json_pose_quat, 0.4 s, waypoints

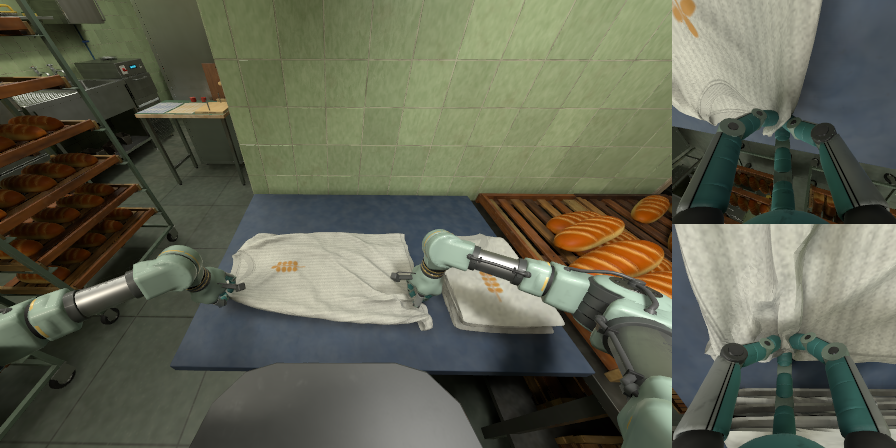R 464 -250 18, 1 0 -100, 86 -50 0, 7, tips 0 -12 147, 13 8 148, -6 4 149. L 461 329 50, 31 0 -95, -86 -42 -28, 1, tips 0 4 147, 13 -8 147, -4 -5 149. Base. Head 0 42. Camera 108 1 653, 74 0 -67, 0 -100 0
{"right": {"position": [0.464, -0.250, 0.018], "rotation": [0.000, 0.867, 0.498, 0.004], "gripper": 0.007, "thumb": [0.000, -0.012, 0.147], "index": [0.013, 0.008, 0.148], "middle": [-0.006, 0.004, 0.149]}, "left": {"position": [0.461, 0.329, 0.050], "rotation": [0.083, -0.832, 0.533, -0.132], "gripper": 0.001, "thumb": [0.000, 0.004, 0.147], "index": [0.013, -0.008, 0.147], "middle": [-0.004, -0.005, 0.149]}, "base": [0.000, 0.000, 0.000], "head": [0.000, 0.735]}

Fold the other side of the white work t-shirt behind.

{"right": {"position": [0.462, -0.250, 0.014], "rotation": [0.000, 0.867, 0.498, 0.001], "gripper": 0.009, "thumb": [0.000, 0.008, 0.137], "index": [-0.009, -0.005, 0.133], "middle": [0.017, -0.009, 0.131]}, "left": {"gripper": 0.017, "thumb": [0.000, -0.015, 0.136], "index": [-0.008, 0.005, 0.133], "middle": [0.021, 0.012, 0.129]}}
